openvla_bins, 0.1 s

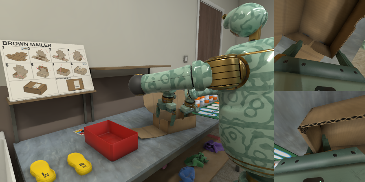R 348 201 1115, 0 89 45, -89 21 -41, 19. L 170 175 983, -7 95 31, 59 29 -75, 110. Base. Camera 422, -2 -99 -17

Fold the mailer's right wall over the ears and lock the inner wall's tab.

128 130 128 128 128 128 41 128 128 128 128 128 128 254 128 128 128
